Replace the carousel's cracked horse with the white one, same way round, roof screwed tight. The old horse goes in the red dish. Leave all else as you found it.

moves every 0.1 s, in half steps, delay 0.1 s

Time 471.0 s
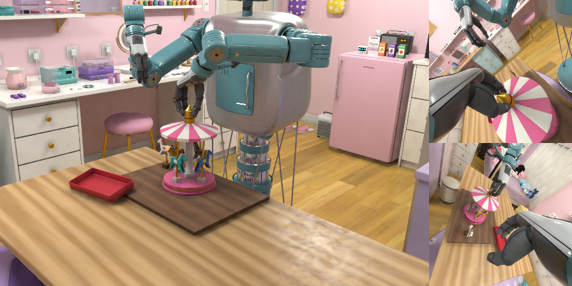C518 R438570626500600500519500402046t515516625i524577625m506577625e432579691 L481583569501600500583499444020t515468624i524433625m507433625e565537568

L497502497500406503500
L497502497499410502500i499505498
L498502496500412500500t501486495
L498502496500410500500e493468505
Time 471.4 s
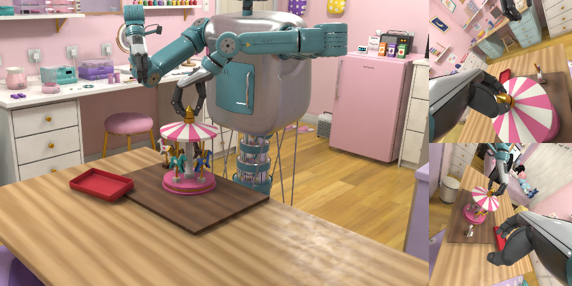C518 R437570626500600500519500402046t515516625i524577625m506577625e432579692 L481583570501600500600499506020t515468624i524434625m506433625e576531569

L498502493500408500500
L498500493497402500500e452468505
L498502493498392499500
L498500490497386497500e409472510
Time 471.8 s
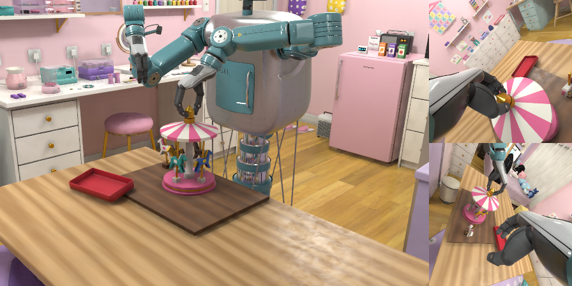C518 R437570626500600500519500402046t515516625i524577625m506577625e432579692 L481583570500600501574499567020t515468623i524434624m506434625e572525570

L499500492497382497500e396478515
L499500492497382497500
L501500493497382497500e396492528
L502502494498382496500e398496535
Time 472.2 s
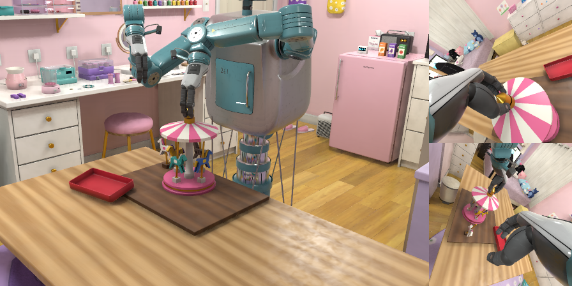C518 R437570626500600500519500402046t515516625i524577625m506577625e432578692 L480583570499600501502499600020t515469623i524434624m506434625e553520573

L502502494498382496500e406484544
L503500497498392496500e419486545
L504498495497414497500e437488539
L503500497500444497500e466492526
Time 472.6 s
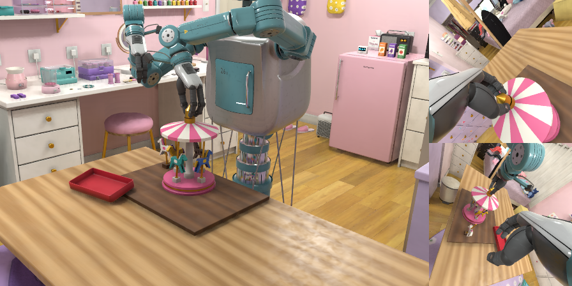C518 R437570626500600500519500402046t515516625i524577625m506577625e432578691 L480583570499600501431499572020t514469624i524435624m506434624e534518581

L503498497500472497500
hold
hold
L500500500500500500500
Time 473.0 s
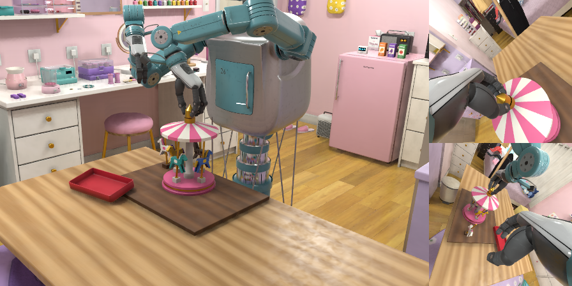C518 R437570626500600500519500402046t515516625i524577625m506577625e432579691 L480583569500600500419499558020t514469623i524435624m506434625e529517584

hold
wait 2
L505498497i499502500m500504499
L507498495500500497500t501493498i500501500m500502499
Lt500501500i500500499m500499500
